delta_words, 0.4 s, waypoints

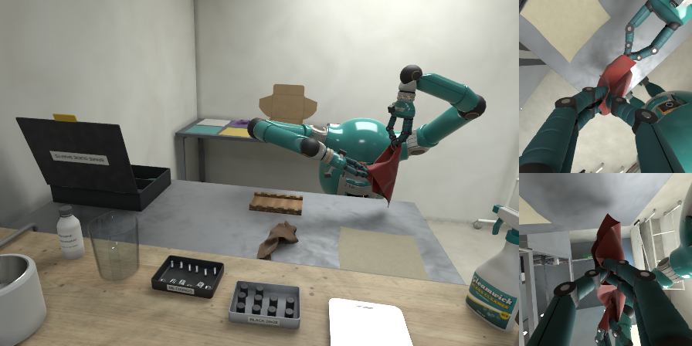R 419 449 1212, 92 40 -2, 5 -7 100, 0, tips 0 -5 146, 12 5 148, -12 6 147. L 518 313 1201, -7 100 -6, -52 1 85, 0, tips 0 6 146, 12 -5 147, -12 -5 147. Base. Camera 621, 1 36 93, 100 -3 0

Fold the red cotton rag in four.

R left 10 up 12 away 2 tipnear 3 cw 5 tipleft 3t500510496i500491496m500493497 L right 3 down 1 near 4 tipaway 1 ccw 14 tipleft 1t500493497i500506497m500507497 B500500500
